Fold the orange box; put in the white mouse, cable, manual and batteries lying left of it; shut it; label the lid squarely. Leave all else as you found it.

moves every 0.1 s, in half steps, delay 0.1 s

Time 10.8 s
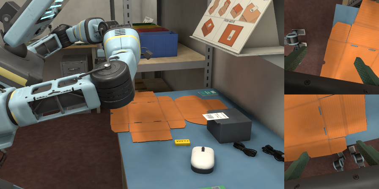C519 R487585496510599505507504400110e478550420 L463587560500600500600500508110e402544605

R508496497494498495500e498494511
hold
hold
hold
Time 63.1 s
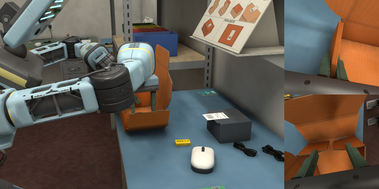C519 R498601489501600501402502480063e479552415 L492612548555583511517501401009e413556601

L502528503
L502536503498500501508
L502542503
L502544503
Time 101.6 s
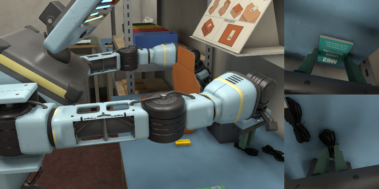C519 R576615447499597523411510455012e508564400 L579615589543590508481500598060e479565569

R498432501499500498506 L466430495
R498440501499500498506 L471440495
R500472500500500500506 L486472498
R502496499501500502506
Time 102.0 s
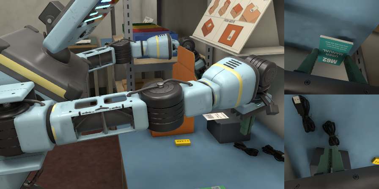C519 R576603447499597523411510455004e508558402 L573604589543590508481500598060e473559576

R502502499500500500506
R500502500500500500506
R499500498500500500490
R498500501500500500540
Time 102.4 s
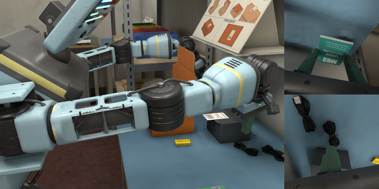C519 R576604447499597523411510455000e508559401 L573604589543590508481500598060e473559576

R500500500500500500540
R500500500500500500540
R500500500500500500537
hold
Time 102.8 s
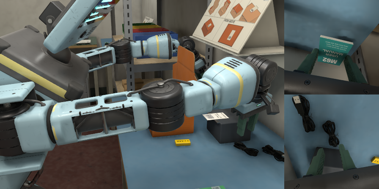C519 R576604447499597523411510455048e508559401 L573604589543590508481500598060e473559576

hold
hold
hold
R500520500496500501500
R499560498490502503500
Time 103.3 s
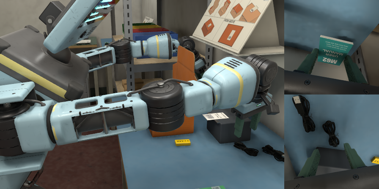C519 R576605447499597522411509455056e508559402 L573604589543590508481500598060e473559576

R498582497488502504500
R499566498492500503500
R502532499497500500500
R500512500
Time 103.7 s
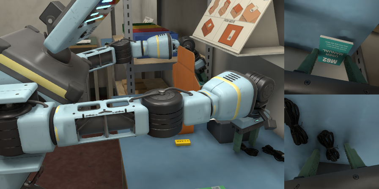C519 R576618447497599516411505455056e508565405 L573604589543590508481500598060e473559576

hold
hold
R502502503500500500496
R506500505
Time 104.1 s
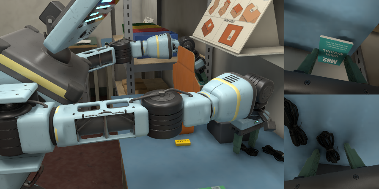C519 R576618447497599516411505455056e508565406 L573604589543590508481500598060e473559576

hold
R502500503
hold
hold
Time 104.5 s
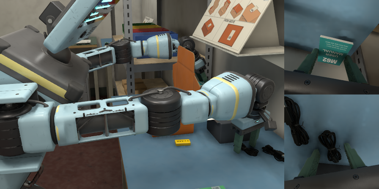C519 R577618447498599516411505455052e507565408 L573604589543590508481500598060e473559576

R500500500500500500496
R500500500
R500500500500500500496
hold
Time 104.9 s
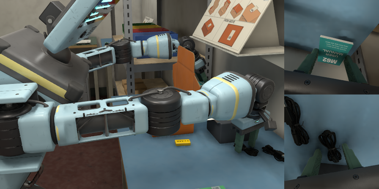C519 R577618447498599516411505455044e507565408 L573604589543590508481500598060e473559576

R500500500500500500496
hold
R500500500500500500496
hold
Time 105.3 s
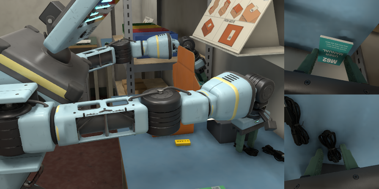C519 R577618447498599516411505455036e507565408 L573604589543590508481500598060e473559576

R500500500500500500496
hold
R500500500500500500496
hold
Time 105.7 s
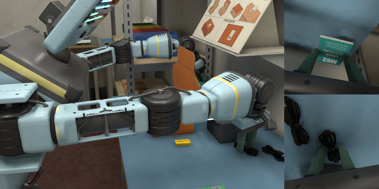C519 R577618447498599516411505455028e507565408 L573604589543590508481500598060e473559576

R500500500500500500496
hold
R500500500500500500496
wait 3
R500500500500500500496
R500496500
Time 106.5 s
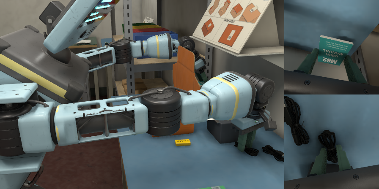C519 R577618447498599516411505455022e507565408 L573604589543590508481500598060e473559576

R500480500
R497462500
R494442499
R493432498
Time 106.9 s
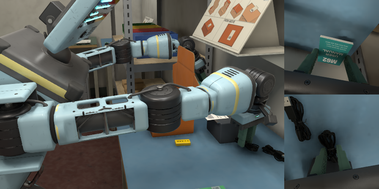C519 R576611447498599516411505455022e507561407 L573604589543590508481500598060e473559576

R494454499
hold
hold
R502500499
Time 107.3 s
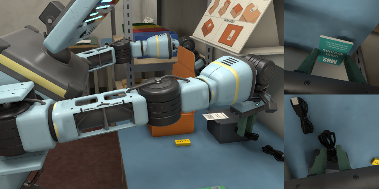C519 R576605447498599516411505455022e507558407 L573604589543590508481500598060e473559576

hold
hold
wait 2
R499500498
hold
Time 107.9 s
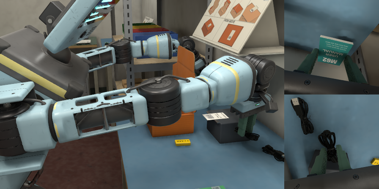C519 R576605447498599516411505455022e507558407 L573604589543590508481500598060e473559576

hold
hold
R484494499 L492486499
R469486496 L482470496
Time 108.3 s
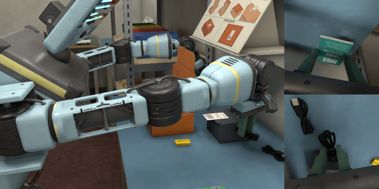C519 R575604447498599516411505455022e507558404 L573603589543590508481500598060e473559576

R461482492500500497500 L478462494
R460482493 L479464496
R460486493 L479466496
R443484491500502503500 L456470486506498505500
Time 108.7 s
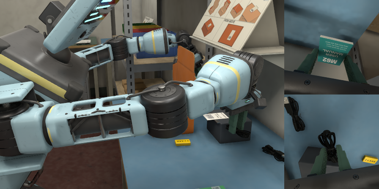C519 R566601446500599516411507455022e508557389 L568595588543590508481500598060e468555580

R419478489501506504500 L428474475514494509500
R402474487502510506500 L407478470521492511500
R396476486499510506500 L398482475526492508500
R399480486499510506500 L397488480522498506500
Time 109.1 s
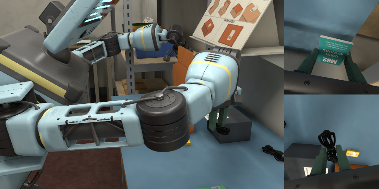C519 R547596443498599516408505461022e506556373 L550590582538589524477485596060e456552588

R400480488501510504500 L396492486511504504500e426500539
R410482511500512503500e489484473 L397498483492510503500e413510541
R423488544500512503500e501480512 L396504476475518504500e405524540
R440494573499510506500 L404508463466522505500e413528531
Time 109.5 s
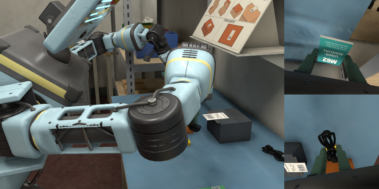C519 R528592446499599517405504469022e503553367 L528589577538591518484487598060e438554597

R455498590499510506500 L412510444465520507500e429528522
R466500594500512503500 L421504429482512506500e457514510
R467502595501512502500 L427500425503504508500e482498503
R466500597503510500500 L450498445509502506500
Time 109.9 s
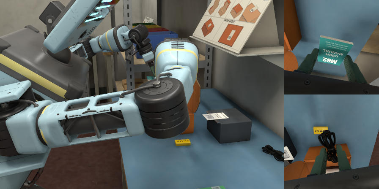C519 R519592467497599517403501477022e507551384 L510590563535593503493499600060e427558600

R466500597501510502500 L480500477
R464500598501510502500 L496500498500500503500
R464500598500510500500 L500500500
R475500567500508500500
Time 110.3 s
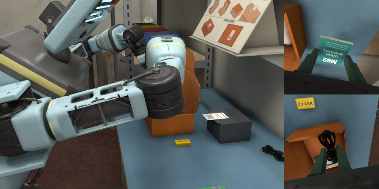C519 R512592488498599517401500485022e506549404 L507590561534594505494497600060e428557600

R489500526
hold
hold
hold
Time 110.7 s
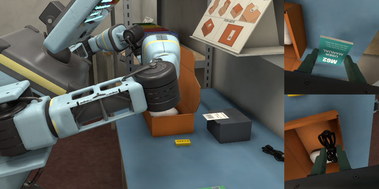C519 R511592491498598517401500486022e505549407 L508590560534594505494497600060e428557600

hold
R500514503
R501532504
R501558504
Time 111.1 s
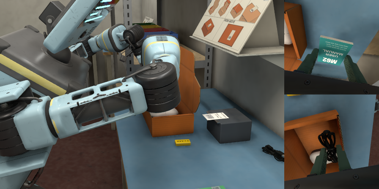C519 R511595492498599517401500486022e506550407 L507590560534594505494497600060e428557600

R501576502
R500586500
R500580500
R500560500
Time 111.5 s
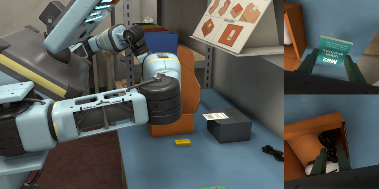C519 R511612492498599517401500486022e507560407 L508590560534594505494497600060e428557600

R500536500
R502516499
R500504500500500500510
R500504500500500500508
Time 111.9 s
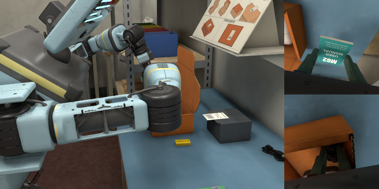C519 R511617492498599517401501486029e507562406 L507590560534594505494497600060e428557600

hold
hold
hold
hold
R502454499
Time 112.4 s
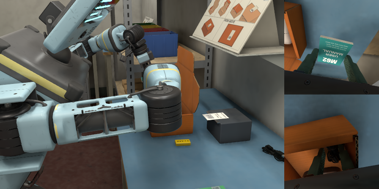C519 R511617492498598517401500486030e507562406 L508590560534594505494497600060e428557600

R502410499
R502392496e493438500
R503402488497496500500e492442496 L500500493
R514434469494474492500 L509500456500498500500
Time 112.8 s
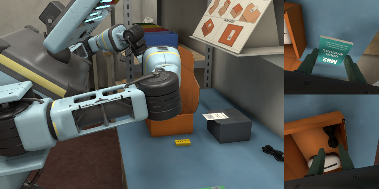C519 R511597491498599517401501485030e506551406 L507590560534594505494497600060e428557600

R522470450491448484500 L519500415498496501500
R530494437488436481500 L526500395
R535500433488434481503 L527498397498498504500
R533502432487434483500 L525498398498496504500e587466456
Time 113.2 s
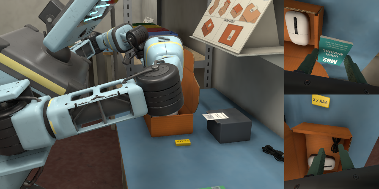C519 R517593478505599510417510444033e507549398 L512590540532595505491498600060e445550594

R533502432485434481509 L522498397497496502500e581466451
R535502431484434482500 L520498397e579468442
R532502430481434485509 L517498397497496500500e577470436
R532504433479434486500 L518498395e575472430
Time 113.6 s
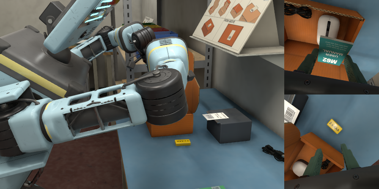C519 R524593463514599503456509411051e506549387 L517589518531595505488499599060e462543582

R531510439480438487500 L521502399498498501500
R524536452486454491500 L522518410498498504500
R516560468491472494500 L521538429498498504500
R507546487 L514558462498498501500
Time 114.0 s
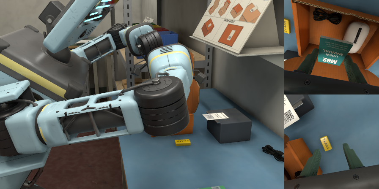C519 R529601452521598498490501401051e506552378 L522593498529596505486499599060e476542567

R502516499497498500503e499500496 L504574489
R498500501500500500500 L498584501e508536507
L498580501e508536504
L500560500e507526500
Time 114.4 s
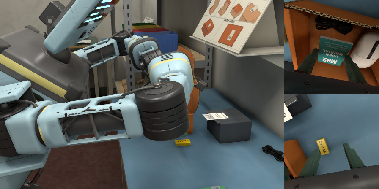C519 R529603452521598498491500400054e506552378 L522610497529596504486500599060e479549566

L500536500
L500516500
L500506500500500500510
L500500500500500500507
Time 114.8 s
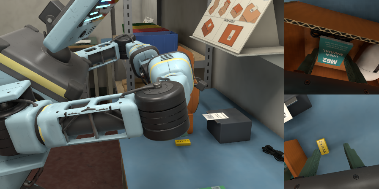C519 R529603452521598498491500400054e506552378 L522615497529596504486500599061e480551566

hold
hold
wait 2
L497458500
L493416500
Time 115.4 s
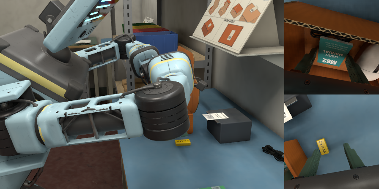C519 R529603452521598498491500400054e506552378 L522614497529596504486500599067e480550566

L490398500
R501504504 L488404507501504502500e479452506
R506522531500492500500 L483430533505522504500e465466527
R510542553500486500500 L476458564511542504500
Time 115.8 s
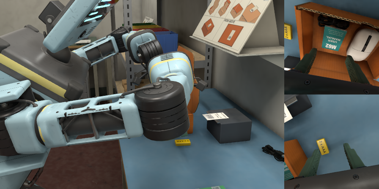C519 R530603453521598499491500400054e507553380 L520594498529596504489499599067e474541569

R507556542500490500500 L473478586515556506500
R502560516500496500500 L469490594516562508500
R500546500 L468494593518562507500
R500530500 L469494589516558505500e430516556
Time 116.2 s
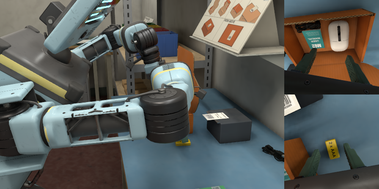C519 R531615460521598500498500400054e508559385 L513589517526597503531489595067e460545583

R500514500 L481496557511538504500
R500504500500500500496
hold
R502500499500500500496
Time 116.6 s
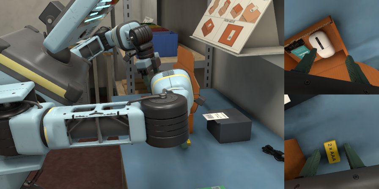C519 R531618460521598500498500400050e508560385 L510588526524597503551484584067e455546588

R500500500500500500496
R500500500500500500496
R500500500500500500496
R500500500500500500496
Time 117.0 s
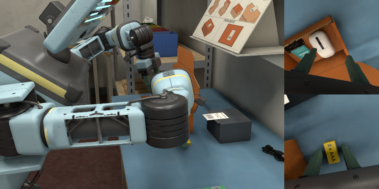C519 R531618460521598500498500400042e508560385 L510589526524597503551484585067e455546588

R500500500500500500496
R500500500500500500496
R500500500500500500495
R500500500500500500496
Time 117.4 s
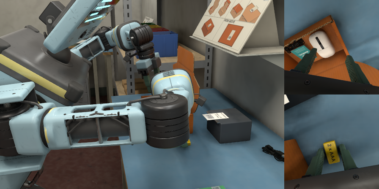C519 R531618460521598500498500400033e508560385 L510589526524597504551484585067e455546588

R500500500500500500496
R500500500500500500496
R500500500500500500496
R500500500500500500496
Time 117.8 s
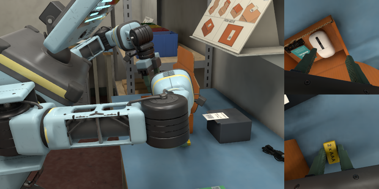C519 R531618460521598500498500400026e508560385 L510589526524597504551484585067e455546588

R500500500500500500496
hold
R500500500500500500496
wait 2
R500496500
R500480500
R500460500
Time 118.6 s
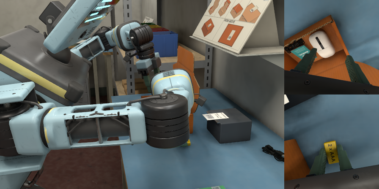C519 R531617460521598499498500400025e508559385 L510589526524597504551484585067e455546588

R500440500
R497434500
R498454501
hold
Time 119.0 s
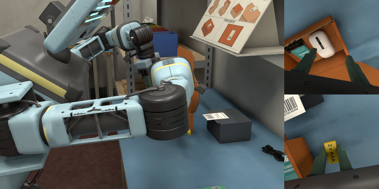C519 R531605460521598500498500400025e507554385 L510589526524597504551484585067e455546588

hold
hold
R494456505
R489418508
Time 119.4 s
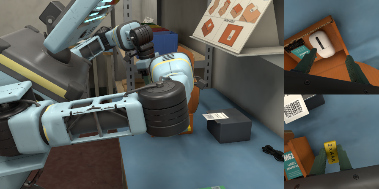C519 R531604460520598499498500400025e507552385 L510589526524597504551484585067e455546588

R490434507
hold
R502498499
hold
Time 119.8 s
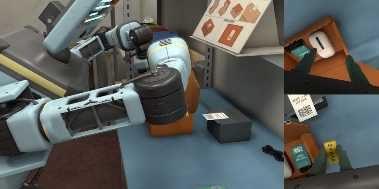C519 R529593461521598500498500400025e506548387 L510589526524597504551484585067e455546588

B499501501
B492505508
B481513519
R495498504499500498500 B470520530
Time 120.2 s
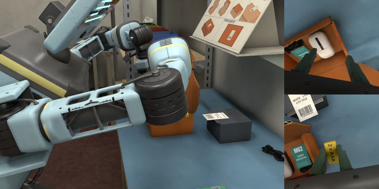C519 R528593464520598500499501400025e504548391 L507589529523597504550484585067e448546591

B464524535
B467522532
R500500497 B478515522
B491506509
